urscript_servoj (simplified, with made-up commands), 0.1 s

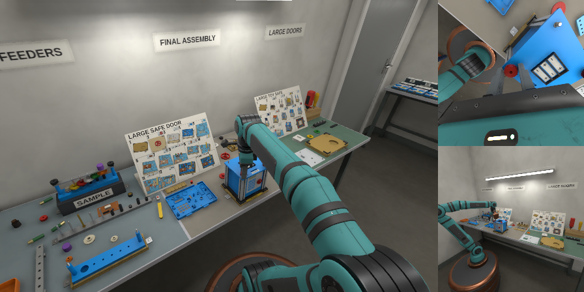R joints 32 -30 125 0 85 104, 308 -157 170, 0 0 -100, 68 -73 0, 31. Base. Camera -91 412 771, 57 -60 -56, -72 -69 1
servoj([0.5670, -0.5211, 2.1824, 0.0032, 1.4835, 1.8224])
rq_move(184)
set_base([0.000, 0.000, 0.0000])

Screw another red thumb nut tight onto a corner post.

servoj([0.5592, -0.5237, 2.1841, -0.0056, 1.4792, 1.2467])
